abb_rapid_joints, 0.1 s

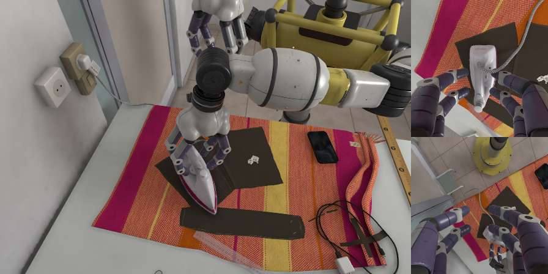R joints -18 139 58 108 -39 95 156, 487 -298 314, 0 0 -100, 19 98 0, 50, tips 29 -38 234, 29 38 235, -29 38 235, -29 -38 235. L joints 112 -12 -90 51 102 -89 25, 778 -226 114, 15 -10 -98, -76 63 -18, 60, tips 29 43 235, 29 -43 235, -29 -43 234, -29 42 235. Torso joints 350. Camera 1212 34 837, -57 -29 -77, -46 89 0
T_ROB_R: MoveAbsJ [-18.3,139.2,58.0,107.9,-39.1,95.3,155.6], vmax, fine, tool0;
T_ROB_R: g_MoveTo 49.7;
T_ROB_R: Set_thumb [29.5,-37.6,234.5];
T_ROB_R: Set_index [29.5,37.7,234.6];
T_ROB_R: Set_middle [-29.5,37.7,234.6];
T_ROB_R: Set_ring [-29.5,-37.7,234.6];
T_ROB_L: MoveAbsJ [112.1,-12.3,-90.5,51.1,102.0,-89.4,24.5], vmax, fine, tool0;
T_ROB_L: g_MoveTo 59.6;
T_ROB_L: Set_thumb [29.4,42.7,234.9];
T_ROB_L: Set_index [29.5,-42.5,234.8];
T_ROB_L: Set_middle [-29.5,-42.8,234.2];
T_ROB_L: Set_ring [-29.5,42.5,234.8];
Set_torso [350.0];

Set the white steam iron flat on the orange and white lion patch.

T_ROB_R: MoveAbsJ [-18.2,139.2,58.0,108.0,-39.2,95.3,155.7], vmax, fine, tool0;
T_ROB_R: g_MoveTo 49.4;
T_ROB_R: Set_thumb [29.5,-37.8,235.0];
T_ROB_R: Set_index [29.5,37.4,234.7];
T_ROB_R: Set_middle [-29.5,37.4,234.7];
T_ROB_R: Set_ring [-29.5,-37.4,234.7];
T_ROB_L: MoveAbsJ [114.7,-12.7,-90.0,49.3,104.1,-91.4,23.5], vmax, fine, tool0;
T_ROB_L: g_MoveTo 60.0;
T_ROB_L: Set_thumb [29.4,42.8,234.9];
T_ROB_L: Set_index [29.5,-42.1,235.1];
T_ROB_L: Set_middle [-29.5,-42.7,234.7];
T_ROB_L: Set_ring [-29.5,42.6,234.7];
